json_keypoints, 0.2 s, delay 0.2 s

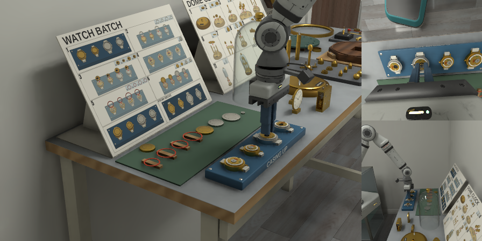R 411 262 57, -1 -1 -100, -29 96 0, 10. Camera -326 1073 565, 73 -55 -41, -61 -80 -1
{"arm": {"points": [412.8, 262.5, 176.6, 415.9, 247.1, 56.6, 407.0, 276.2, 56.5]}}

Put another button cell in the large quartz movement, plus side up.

{"arm": {"points": [413.2, 262.6, 169.4, 415.8, 248.9, 49.4, 407.9, 274.9, 49.3]}}
